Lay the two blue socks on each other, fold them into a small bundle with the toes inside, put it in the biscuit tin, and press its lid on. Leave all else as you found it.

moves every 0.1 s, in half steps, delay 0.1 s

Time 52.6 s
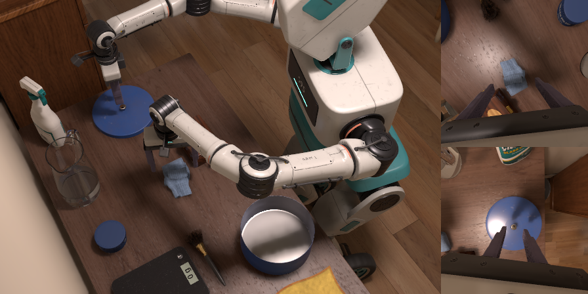C557 R415859538500600500472500596044e478797578 L461863477500600500401500489108e517790426

L499548503500500500494
L499552503
L501552502
L501544502
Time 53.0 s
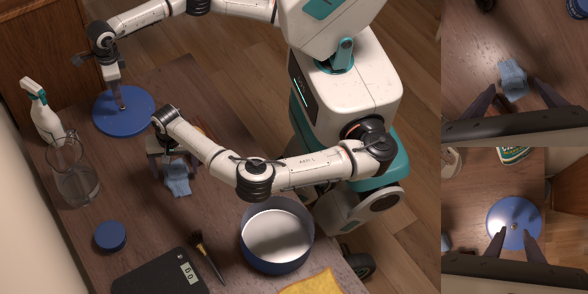C557 R415859538500600500472500596044e478797578 L461874478500600500401501489102e516795427

L498532501498500501460
L498516501498500501460
L500504500500500500460
L502500499500500500490
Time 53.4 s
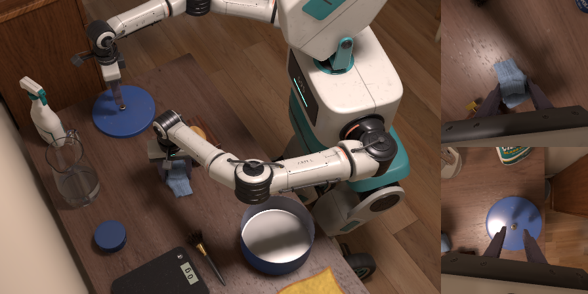C557 R415859538500600500472500596044e478797578 L461880478500600500401500489062e515798427

L500500500500500500490
L500500500500500500490
hold
L500500500500500500490
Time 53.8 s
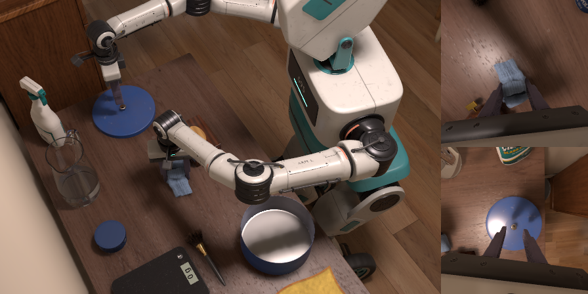C557 R415859538500600500472500596044e478797578 L462880478500600500401500489053e515798427

L500500500500500500490
L500500500500500500490
hold
hold
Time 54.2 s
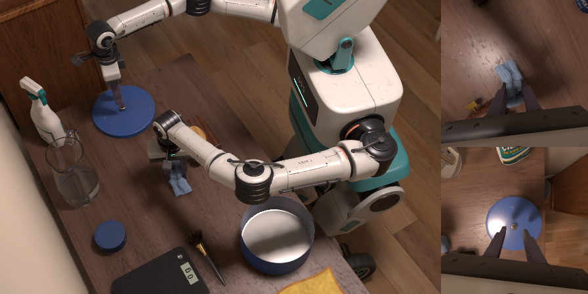C557 R415859538500600500472500596044e478797578 L462880478500600500401500489033e515798427

L501498497
L504482495
L508460494
L515432490
L520412486e518444477
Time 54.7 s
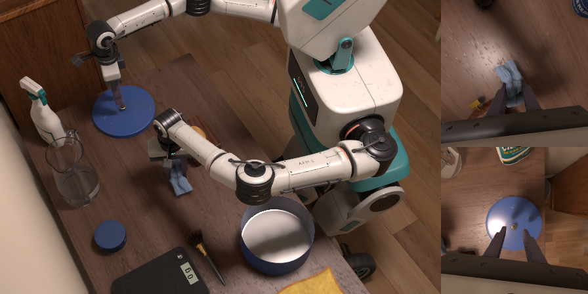C557 R415859538500600500472500596044e478797578 L462875477500600500401500489033e516796426

L526402482
L535406476
L553426461
L575450446
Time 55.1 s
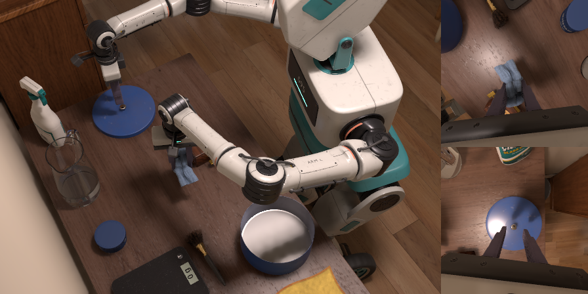C557 R415859538500600500472500596044e478797578 L468855473500600500401500489033e521784419

L588474437
L594494432
L596502428
L598504427e586502421
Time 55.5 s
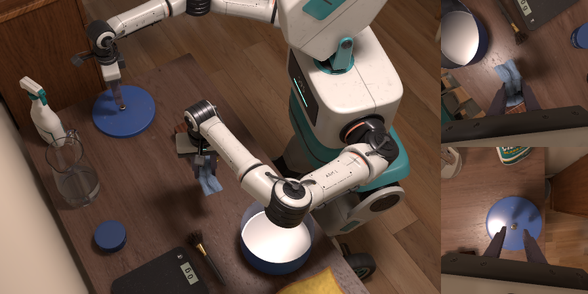C557 R415859538500600500472500596044e478797578 L489848458499600500401499489033e539780397

L599504429
L599502429
L599502429
L598504430
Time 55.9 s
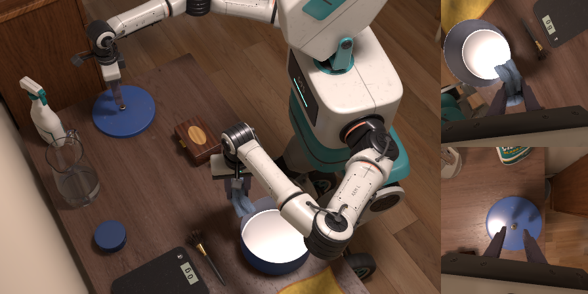C557 R415859538500600500472500596044e478797578 L508848444499600500401499489033e555782385

L594508432
L584514439
L553528461
L520536484
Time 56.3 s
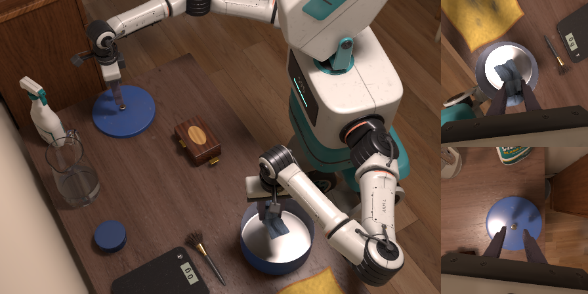C557 R415859538500600500472500596044e478797578 L529850430499600500401499489033e580791375

L505526497
hold
L500502500
hold
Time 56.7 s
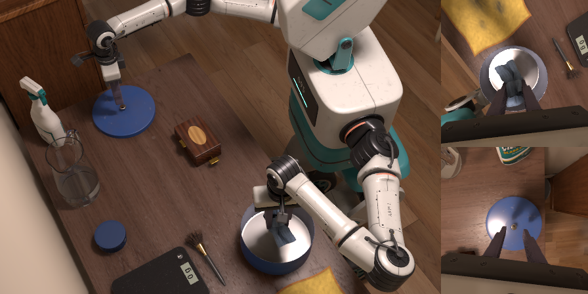C557 R415859538500600500472500596044e478797578 L532855428500600500401500489033e584794374

hold
hold
L500514500e498500501
R500504500 L500532500501500497500e497502499
R504518499 L501548502501500494500e492508498
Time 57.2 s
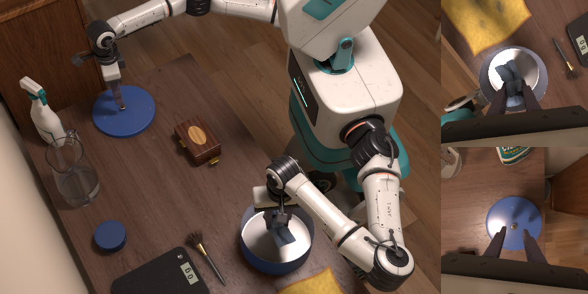C557 R415859538500600500471500596044e478797578 L532856428500600500401500489033e584794374

R508536502 L499560503503500493500e486514500
R507550503 L499564503503500493500
R506558501 L500562500501500494500
R504552499 L500552500499500496500
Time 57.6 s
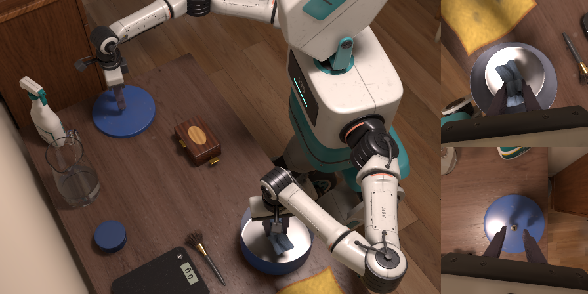C557 R416866539500600500472500596044e478800581 L532869428505600501401506489033e581796374

R502542499 L501538502501500497500
R500522500 L499518503
R500506500 L500504500500500500500
hold
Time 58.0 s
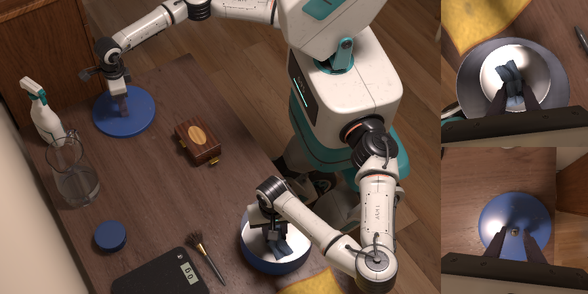C557 R417875538500600500472500596044e478804581 L532877428508600501401508489033e578799374

L500500500
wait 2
R500500500500500500460 L500500500500500500540
R500500500500500500460 L500500500500500500540
R500500500500500500460 L500500500500500500540
R500500500500500500466 L500500500500500500540
L500500500500500500540
